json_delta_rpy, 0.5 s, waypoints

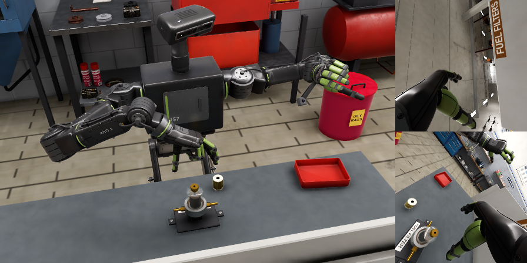R 426 -37 251, 23 12 -97, 7 99 14, 96, tips 15 -12 123, 24 105 124, 6 106 125, -10 40 66, -21 39 59. L 480 378 457, 92 38 1, -30 74 -60, 96, tips 15 12 123, 24 -105 124, 6 -106 125, -10 -40 66, -22 -39 60. Base. Camera 1215 -175 967, -79 15 -60, 21 98 -4

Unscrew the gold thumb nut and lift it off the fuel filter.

{"right": {"position": {"x": 0.3, "y": -0.2, "z": -0.3}, "thumb": {"thumb_x": -0.1, "thumb_y": 0.3, "thumb_z": 0.1}, "middle": {"middle_x": -0.7, "middle_y": 0.0, "middle_z": 0.0}, "ring": {"ring_x": -0.1, "ring_y": 0.2, "ring_z": -0.4}, "little": {"little_x": 0.3, "little_y": 0.0, "little_z": 0.0}}, "left": {"position": {"x": 29.0, "y": -24.7, "z": -157.5}, "rotation": {"roll": -35.4, "pitch": 32.2, "yaw": -8.2}, "thumb": {"thumb_x": 0.0, "thumb_y": -0.3, "thumb_z": 0.1}, "index": {"index_x": -0.4, "index_y": -0.1, "index_z": -0.1}, "middle": {"middle_x": -0.4, "middle_y": 0.0, "middle_z": 0.0}, "ring": {"ring_x": 0.0, "ring_y": -0.1, "ring_z": -0.2}, "little": {"little_x": 0.5, "little_y": -0.1, "little_z": -0.2}}}
